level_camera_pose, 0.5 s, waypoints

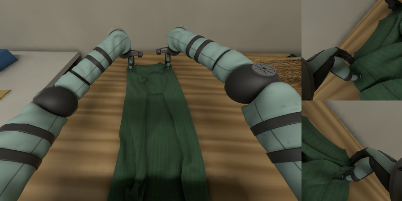R 98 337 535, 1 100 0, 0 0 100, 42, tips 13 12 104, 18 67 105, 4 66 105. L -108 338 511, 0 100 0, 0 0 -100, 41, tips 13 -12 104, 18 -66 105, 4 -67 105. Base. Head 0 30. Camera 361, 0 78 62, 100 0 0
R524584384501600500500500600042t500500500i500500500m500500500 L473584378500600500500500400041t500500500i500500500m500500500 B500500500 E500500

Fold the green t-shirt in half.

R524586384501600500500500600042m500501500 L473587378500600500500500400042 E500501
